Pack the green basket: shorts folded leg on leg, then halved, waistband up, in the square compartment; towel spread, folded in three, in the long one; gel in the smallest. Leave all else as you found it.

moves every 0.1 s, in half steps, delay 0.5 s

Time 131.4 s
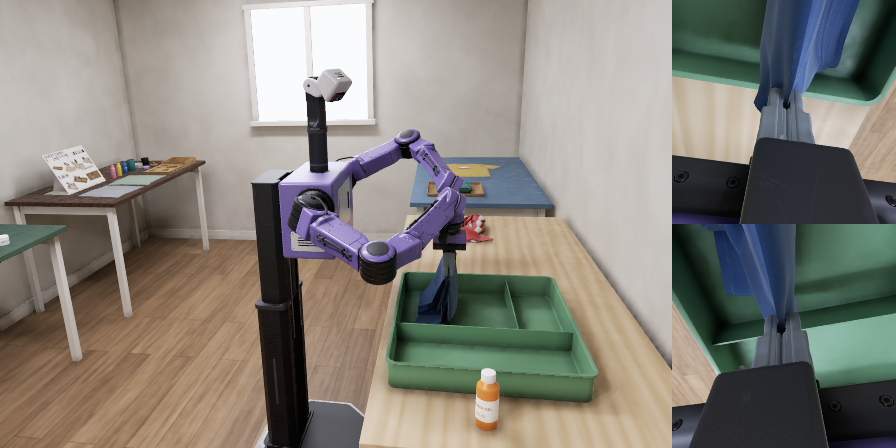C517 R579660630500600500598500479005e522626571 L590660684500600500402500520004e567583762

R513516493 L517516495
R527528491499498501500 L529528493500498500500
R537536490 L536538492
R543542490e512530522 L544544492
R546546491499498499500e509538524 L546546493
R546548491 L547548492
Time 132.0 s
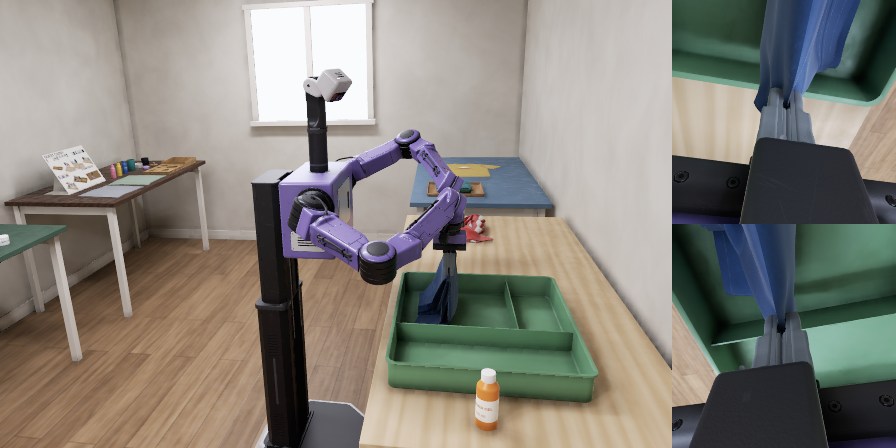C517 R579660630500600500598500480005e522626572 L590660684500600500402500520004e567583762

R546548491 L546548491
R546550491 L547550492
R546550491 L547550492e512544475
R546552491 L547550492
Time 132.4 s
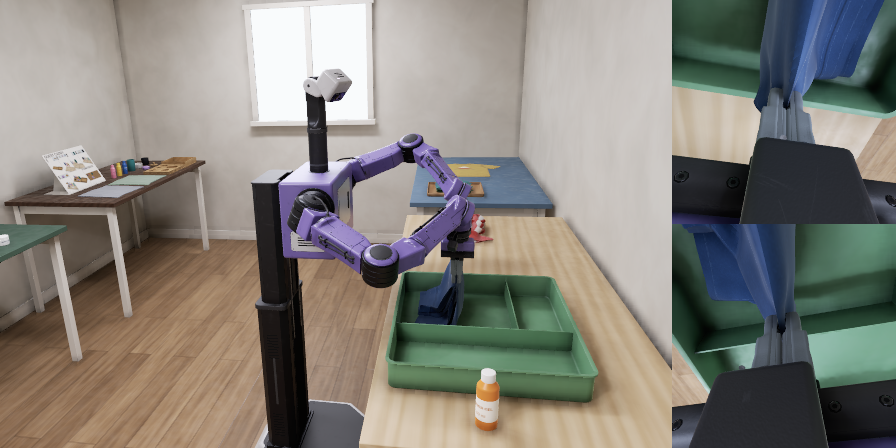C517 R585667628499600500598501480005e524629574 L597667682500600500402500520004e569586758

R546552491e511530533 L547552492
R546552491e513526535 L546552491
R546552491e513526537 L544552492
R546552491 L543552493
